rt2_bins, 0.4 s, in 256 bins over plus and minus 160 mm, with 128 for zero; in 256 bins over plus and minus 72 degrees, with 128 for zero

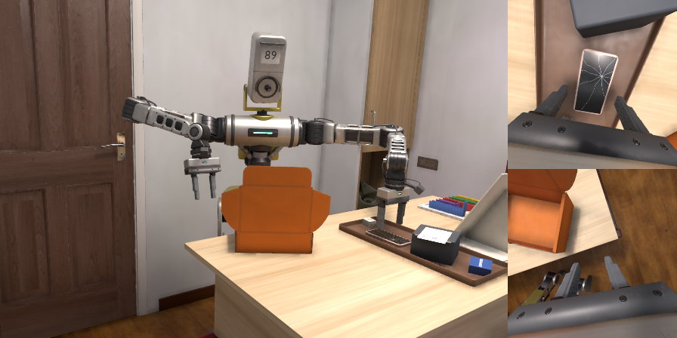R 408 -212 137, 29 12 -95, 38 -92 0, 45. L 443 406 61, 0 0 -100, 48 -88 0, 86. Base. Camera 1751 -172 507, -98 8 -20, 8 100 4

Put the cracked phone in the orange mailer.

0 128 128 128 128 128 128 151 129 128 112 128 128 129 56 128 128 128
